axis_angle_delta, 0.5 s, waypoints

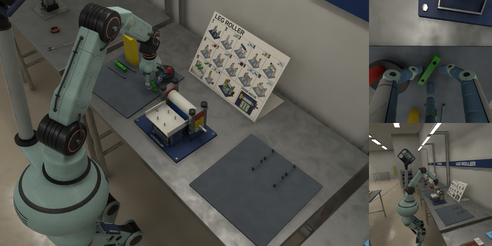R 461 184 900, 0 0 -100, -92 40 0, 38, tips 0 -27 147, 24 14 146, -23 13 147. Base. Camera -251 -875 2076, 43 50 -75, 76 -65 0

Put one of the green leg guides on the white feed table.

position: 0.0 0.0 -1.3; rotation: 0.29 -0.93 -0.22 0.2; gripper: 3.5; thumb: 0.0 0.3 0.0; index: -0.2 -0.1 0.0; middle: 0.2 -0.2 0.0
